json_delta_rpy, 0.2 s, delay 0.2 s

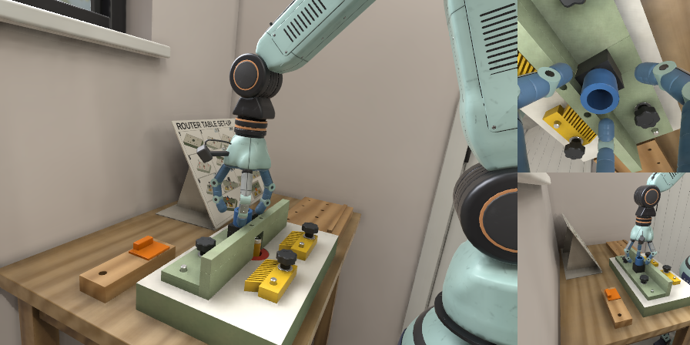R 361 -52 97, 2 0 -100, 41 -91 1, 68, tips 0 -40 146, 35 20 146, -38 25 146. Base. Camera 166 481 312, 29 -93 -23, -94 -32 10

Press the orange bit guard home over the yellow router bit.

{"arm": {"position": {"x": 26.4, "y": 10.5, "z": 16.7}, "rotation": {"roll": -0.5, "pitch": -0.3, "yaw": 7.0}, "grip": 0.16, "thumb": {"thumb_x": 0.0, "thumb_y": 19.5, "thumb_z": -6.6}, "index": {"index_x": -21.6, "index_y": -11.4, "index_z": -9.0}, "middle": {"middle_x": 23.8, "middle_y": -13.0, "middle_z": -8.5}}, "base": {"forward": -0.3, "left": 0.1, "turn_left": 0.0}}
